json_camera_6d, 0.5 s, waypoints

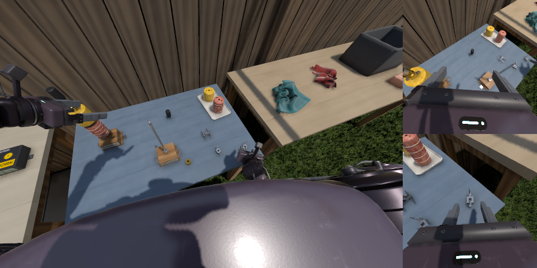R 246 87 725, 20 -28 94, 96 24 -14, 50. L -371 -81 443, 30 -21 93, 91 36 -21, 110. Base. Camera 742, 0 -51 -86
{"right": {"position": [0.246, 0.087, 0.725], "rotation": [0.183, -0.931, -0.315, 0.962, 0.236, -0.137], "gripper": 0.050}, "left": {"position": [-0.371, -0.081, 0.443], "rotation": [0.293, -0.908, -0.300, 0.907, 0.363, -0.213], "gripper": 0.110}, "base": [0.000, 0.000, 0.000]}

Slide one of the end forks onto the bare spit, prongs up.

{"right": {"position": [0.258, 0.076, 0.791], "rotation": [0.205, -0.925, -0.320, 0.951, 0.266, -0.159], "gripper": 0.047}, "left": {"position": [-0.371, -0.081, 0.443], "rotation": [0.293, -0.908, -0.299, 0.907, 0.362, -0.213], "gripper": 0.110}, "base": [0.000, 0.000, 0.000]}
